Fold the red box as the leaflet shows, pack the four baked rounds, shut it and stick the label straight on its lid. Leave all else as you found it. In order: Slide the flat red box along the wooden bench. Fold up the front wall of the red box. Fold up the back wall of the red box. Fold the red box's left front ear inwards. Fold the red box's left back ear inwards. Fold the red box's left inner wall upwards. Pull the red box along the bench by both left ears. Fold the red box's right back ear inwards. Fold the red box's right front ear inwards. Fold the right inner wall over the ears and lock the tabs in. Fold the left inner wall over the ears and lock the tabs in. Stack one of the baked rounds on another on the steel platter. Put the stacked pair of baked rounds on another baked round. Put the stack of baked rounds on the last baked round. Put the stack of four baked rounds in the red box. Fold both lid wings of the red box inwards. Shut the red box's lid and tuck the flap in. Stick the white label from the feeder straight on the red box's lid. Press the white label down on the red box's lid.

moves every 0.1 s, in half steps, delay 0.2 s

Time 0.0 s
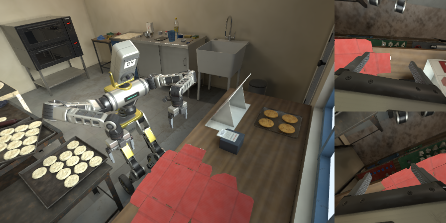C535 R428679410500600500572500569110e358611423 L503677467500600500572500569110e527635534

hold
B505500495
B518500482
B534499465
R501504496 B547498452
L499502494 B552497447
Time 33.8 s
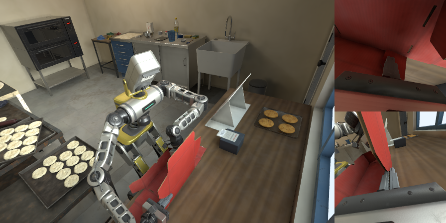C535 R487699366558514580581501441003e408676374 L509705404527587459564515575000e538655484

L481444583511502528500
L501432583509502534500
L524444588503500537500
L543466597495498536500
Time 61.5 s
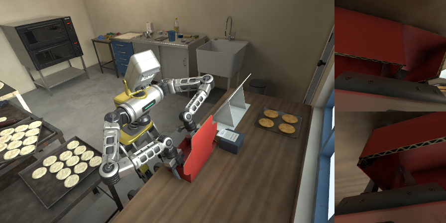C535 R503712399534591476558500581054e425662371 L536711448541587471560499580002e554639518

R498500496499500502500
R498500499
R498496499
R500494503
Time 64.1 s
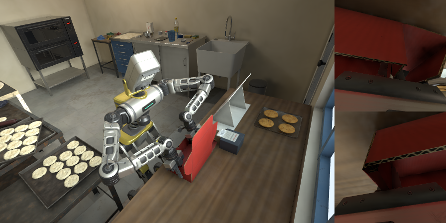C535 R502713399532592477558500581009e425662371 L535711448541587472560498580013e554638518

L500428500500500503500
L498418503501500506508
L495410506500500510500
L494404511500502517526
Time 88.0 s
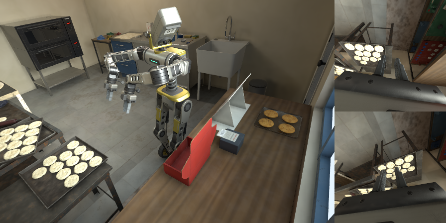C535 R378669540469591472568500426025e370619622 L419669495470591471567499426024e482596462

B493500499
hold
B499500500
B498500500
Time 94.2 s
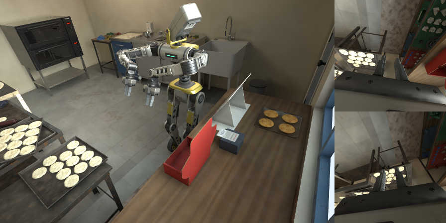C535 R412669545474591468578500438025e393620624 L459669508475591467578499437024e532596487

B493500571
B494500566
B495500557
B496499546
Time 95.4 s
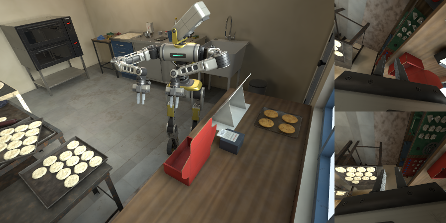C535 R439669517486591460595500468025e394619587 L496669498487591460595499468024e569596501

L534490458499484498507
L571478416497468499513
L591472402497460499500
L595474409496462498506
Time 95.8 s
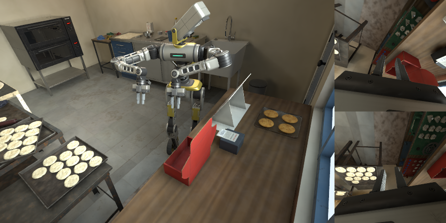C535 R439669517486591460595500468025e394619587 L504667489493590458598498479037e576595501

L599474414498462497500
L603474421498462497506
L608474427496462498500e561494522
L612474434496464498505e561492526
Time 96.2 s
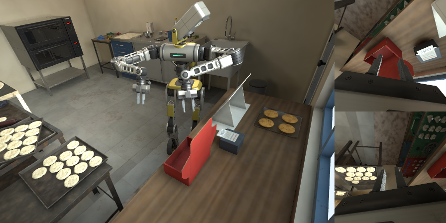C535 R439669517486591460595500468025e394619587 L525661470506590457600497508049e591594505

L617476441496464498500e560498527
L618476447496464498506e555502528
L621478454496464498500
L625482459498464497505
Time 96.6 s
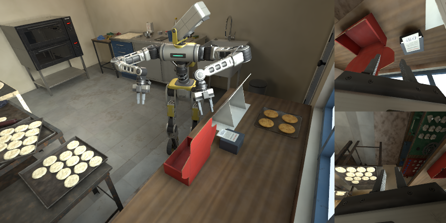C535 R439669517486591460595500468025e394619587 L550656457519589458594496534060e604594511

L627496467498464497500
L627510474496466498506
L629520483496466498500
L630520489496466498505e542518534
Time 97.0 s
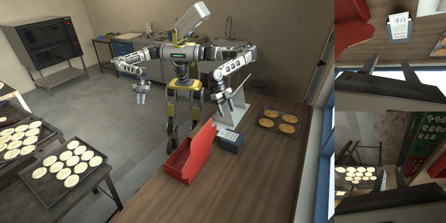C535 R439669517486591460595500468025e394620587 L574654450529588462583496555071e612596515

L630522497498466497500e537514533
L628526503498468497505
L625536510499468498500
L623542514497468499505
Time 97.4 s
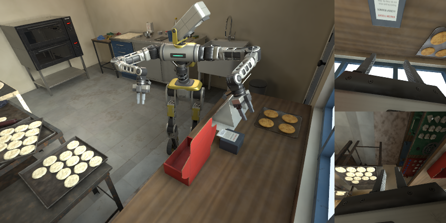C535 R439669517486591460595500468025e394620587 L605660449540586470565496576081e623601524

L622546519496470498500
L622546527498470497504
L619544533498470497500
L617542537496472498505
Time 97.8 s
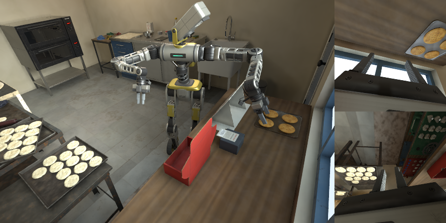C535 R439669517486591460595500468025e394620587 L632669453547586479545497589090e629607531

L614544544497472499500
L613544549497470499505
L612542555498470497500
L607540558498472497504
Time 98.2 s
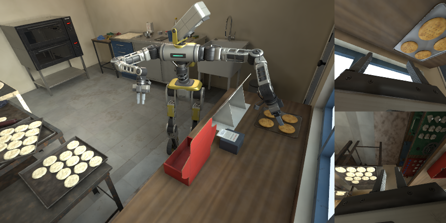C535 R439669517486591460595500468025e394620587 L654678461551585487528498596100e632610536

L593536556499476498500
L577532550497480499500
L555522535497486499500
L536514524499490498500
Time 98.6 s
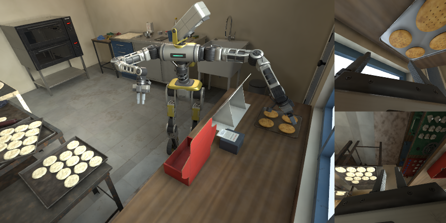C535 R439669517486591460595500468025e394620587 L675686473554584496508499600104e634612540

L518506512
L505502504500498500500
hold
hold
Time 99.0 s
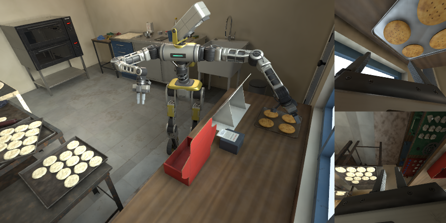C535 R439669517486591460595500468025e394620587 L682689477554584499502500600104e635613541

hold
hold
L499498498
hold
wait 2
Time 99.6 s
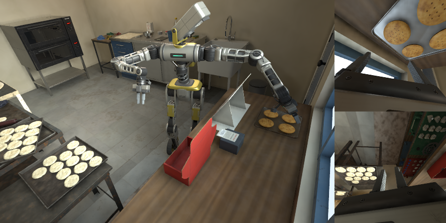C535 R439669517486591460595500468025e394620587 L682689477554584499502500600104e635613541

L501530504502496499500
L499558510501490497500
L499572510501488497500e475522464
L499570510499488498500e477534465
L500566510500490500500
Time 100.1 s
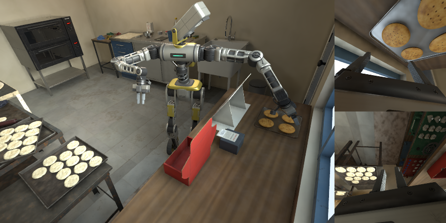C535 R439669517486591460595500468025e394620587 L682695478555583501498500600104e633614537

L500558507500494500500
L498546501
L498534501
L500518500
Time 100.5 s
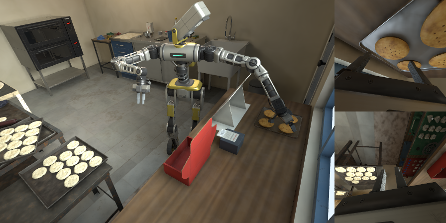C535 R439669517486591460595500468025e394619587 L682710480556583505491500600104e626622529

hold
hold
hold
L500500500500500500478
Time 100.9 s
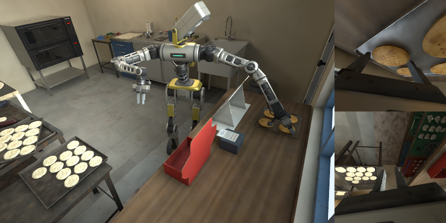C535 R439669517486591460595500468025e394619587 L682714480556583505491500600104e625624528

hold
hold
hold
L501482502
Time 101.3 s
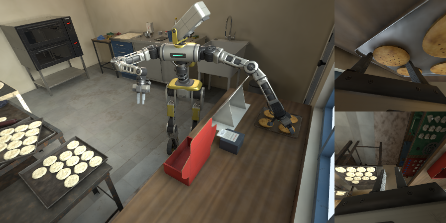C535 R439669517486591460595500468025e394619587 L682714480556583505491500600091e625624528

L503452505
L517442522500496500500
L534458547500492500500
L549478566500490500500
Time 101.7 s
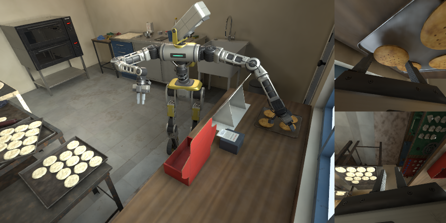C535 R439669517486591460595500468025e394619587 L683706482556583506490500600088e630619533

L555490574500488500500
L554496572500488500500
L547496562500490500500
L535496549500492500500
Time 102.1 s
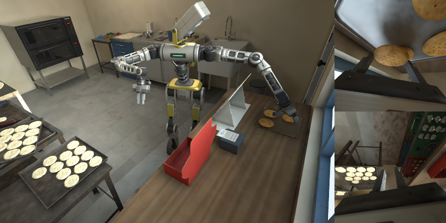C535 R439669517486591460595500468025e394619587 L693703495555583509483500599088e634616540

L525498534500494500500
L513498520
L506500508
L500500500
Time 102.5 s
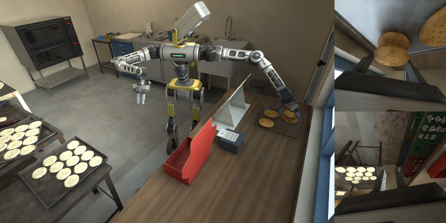C535 R439669517486591460595500468025e394619587 L700702504554583512478500597088e637614546

hold
hold
L497520499
L496540501
L497540502
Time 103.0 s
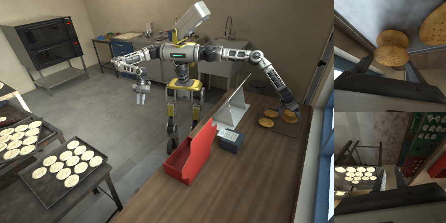C535 R439669517486591460595500468025e394619587 L700702504554583512478500598088e637614546

L498528501
hold
L500504500500500500516
L500500500
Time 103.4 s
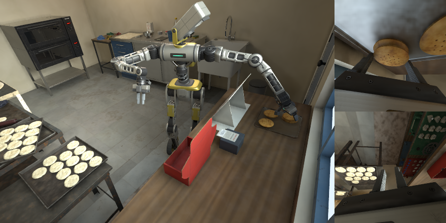C535 R439669517486591460595500468025e394619587 L699710505554583512478500598088e634618541

hold
hold
L500502500
L500512500
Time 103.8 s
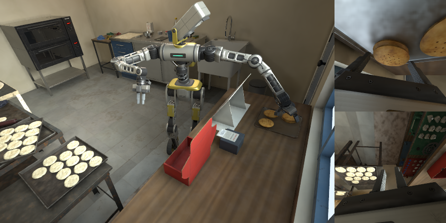C535 R439669517486591460595500468025e394619587 L699710505554583512478500598104e634618540

L500522500
L500518500
hold
hold
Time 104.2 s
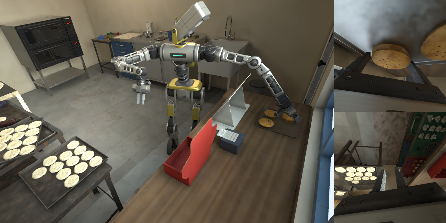C535 R439669517486591460595500468025e394619587 L699713505554583512478500598104e633620539

L500500500500500500477
hold
hold
hold
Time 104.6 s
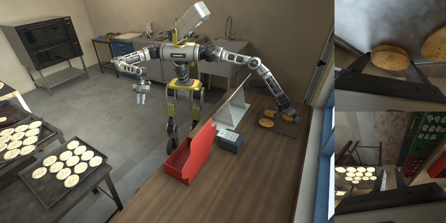C535 R439669517486591460595500468025e394619587 L699714505554583513478500597094e633621538

L500494500
L498468501
L491444508500498500500
L467448527500496500500
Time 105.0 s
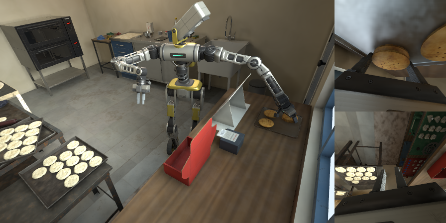C535 R439669517486591460595501468025e394619587 L699711505554583513478500598090e634619540

L443468541500494500500
L431484549500492500500
L427492552500490500500
L433498550500492500500
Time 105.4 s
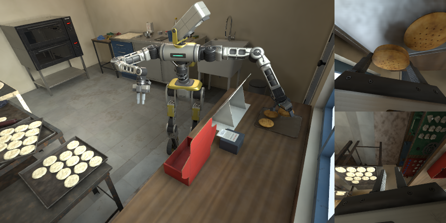C535 R439669517486591460595500468025e394619587 L689703512554583514474500597090e640610555

L443498544500494500500
L459500532503494501500
L473500521
L487500509
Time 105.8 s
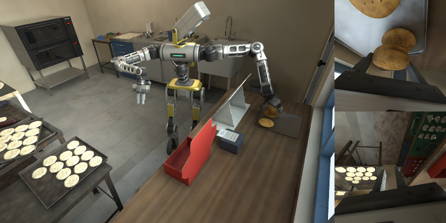C535 R439669517486591460595500468025e394619587 L677702521554583517469501595089e641606563

hold
hold
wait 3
L501502502
hold
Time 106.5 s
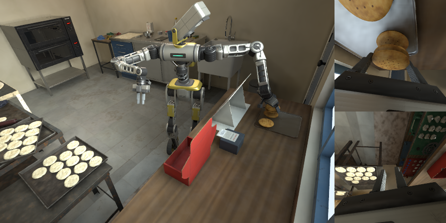C535 R439669517486591460595500468025e394619587 L675702522553583518469500595089e642606563

hold
hold
L498520501
L499538503
L499538503
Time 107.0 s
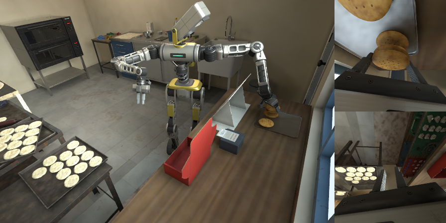C535 R439669517486591460595500468025e394619587 L675703522553583518469500595089e641606563

L500526500
L499514498
L500504500500500500515
hold
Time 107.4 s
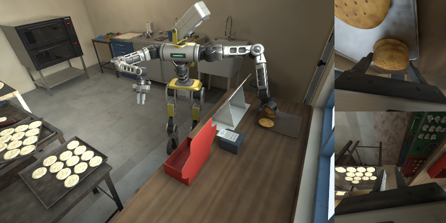C535 R439669517486591460595500468025e394619587 L675710523553583518469500595090e641608557

hold
hold
L500502500498500501500
L500508500497500509500
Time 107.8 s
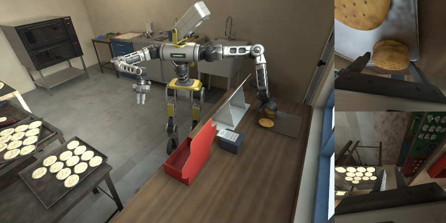C535 R439669517486591460595500468025e394619587 L675710523553583518469500595104e641608557

L498514501494500516500
L497516499492500520500
L499514498493500519500
L500508500496500512500
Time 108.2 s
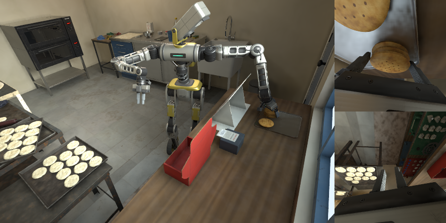C535 R439669517486591460595500468025e394619587 L675713523545588514469500595104e641608559

L500504500
hold
hold
L500500500500500500475
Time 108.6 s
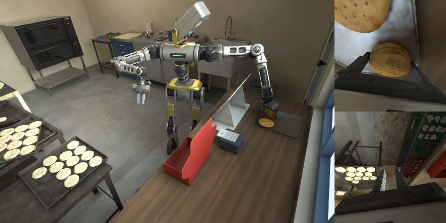C535 R439669517486591460595500468025e394619587 L675714523540591513469500595104e641608559

hold
hold
hold
L500494500
L498466497
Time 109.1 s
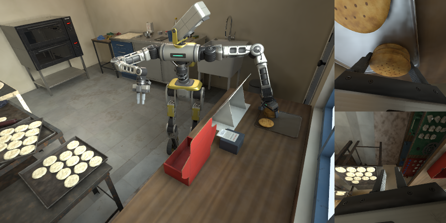C535 R439669517486591460595500468025e394619587 L675714523540591513469500595092e641608559

L492442491
L475446466
L458468441
L445488426
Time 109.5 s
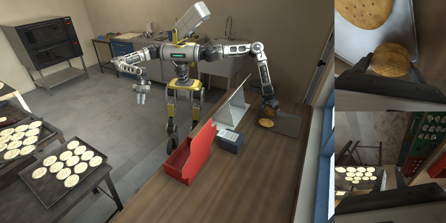C535 R439669517486591460595500468025e394619587 L673706521540591513469500595091e641605564

L444496424
L450496433
L459496443
L469498458
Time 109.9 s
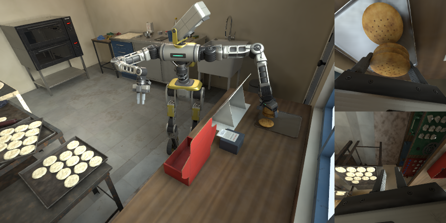C535 R439669517486591460595501468025e394619587 L664703508540591513469500595090e640608557

L479498473
L491498490
hold
L500500500
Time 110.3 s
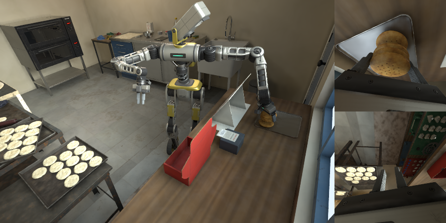C535 R439669517486591460595500468025e394619587 L656703498540591513469500595090e638611549

hold
L500504500
L497520499
L496538501
L496538501
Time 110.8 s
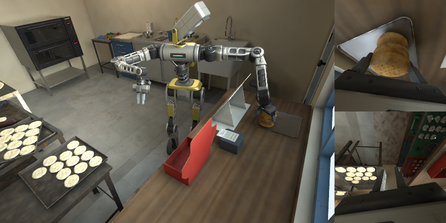C535 R439669517486591460595500468025e394619587 L656704498540591513469500595090e638611548

L498526501
L500512500
L501504502500498500514
hold
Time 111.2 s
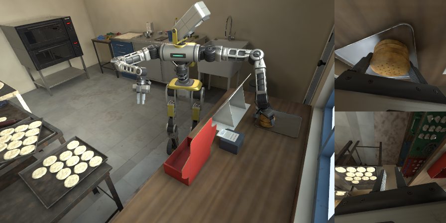C535 R439669517486591460595500468025e394619587 L656710498540591513469500595090e637613545

hold
hold
L499502498
L499512498499502503500
L500522500
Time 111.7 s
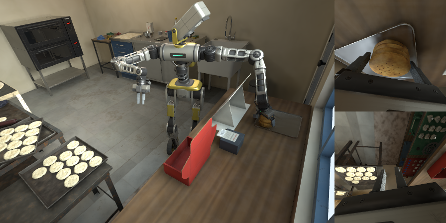C535 R439669517486591460595500468025e394619587 L656711498540591513468500595104e637614545

L501518502
hold
hold
L499498498500500500475
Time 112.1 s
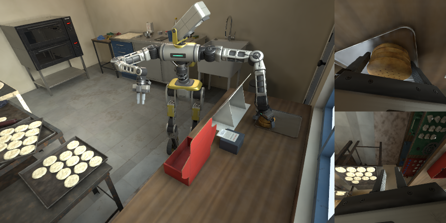C535 R439669517486591460595500468025e394619587 L656714498539591513469500595104e636615544

hold
L500500500
hold
L500496500
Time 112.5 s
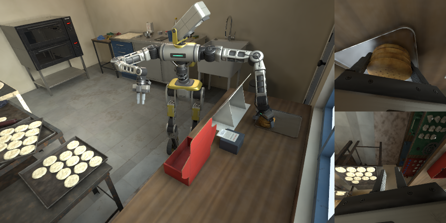C535 R439669517486591460595500468025e394619587 L656714498539591513469500595093e636615544

L500476500
L500452500
L500440500
L500444500
L500466500
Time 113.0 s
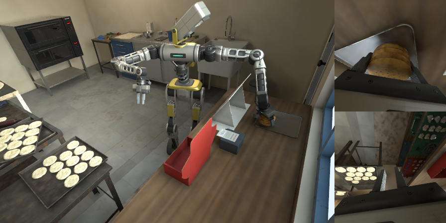C535 R439669517486591460595500468025e394619587 L656708498539591513469500595091e638612548

hold
L500498500
hold
L496494493500502500500
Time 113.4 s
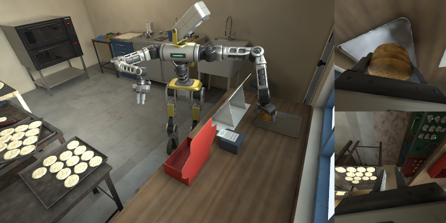C535 R439669517486591460595500468025e394619587 L656702498539591513469500595091e639610550

L472466466500518500500
L446436435500536500500
L431420423500544500500
L427420424500544500500
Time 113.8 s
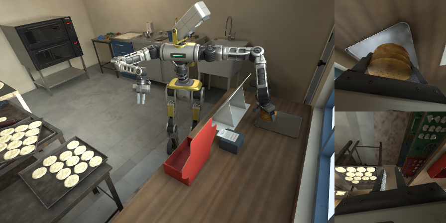C535 R439669517486591460595501468025e394619587 L650695491540591507482500598091e638610550

L425422428500544500500
L420422431500544500500
L416420436500542500500
L414420440500540500500
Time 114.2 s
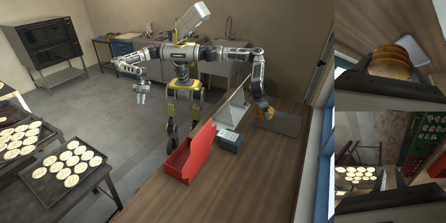C535 R439669517486591460595501468025e394619587 L634678475540591494515500599091e636611544

Re499500498 L411422447500540500500e477496455
L407426452500540500500
L398438453500542500500
L386460456500544500500
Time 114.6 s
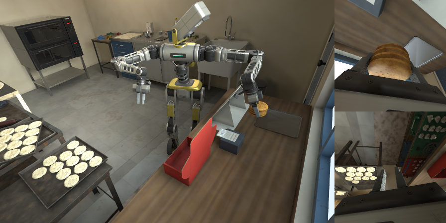C535 R439669517486591460595501468025e394619587 L617663465537591484540500592091e633612538

L377478460500546500500
L372488468500546500500
L369492477498544501500
L369492485498542501500
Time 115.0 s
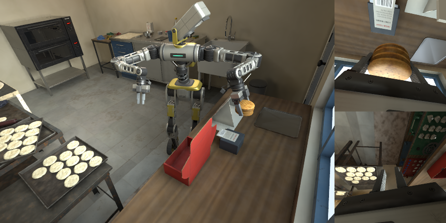C535 R439669517486591460595501468025e394619587 L589655455529591472571499570091e622611523

L369492495500542500500
L369492502500542500500e443494454
L370492511500540500500e442492460
R497494502501504497505e502498499 L371492520501538502500e438492462
